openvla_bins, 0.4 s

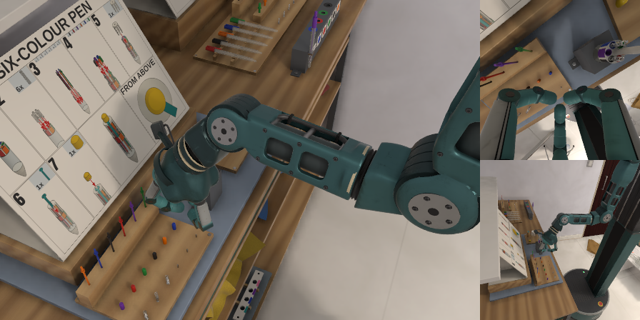R -87 85 833, -5 58 81, 100 0 6, 13, tips 0 -15 136, 13 7 136, -13 7 136. Base. Camera 760, 0 -69 -73

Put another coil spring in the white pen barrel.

116 167 115 118 95 80 22 128 128 128 128 128 128 128 128 128 128 128 128
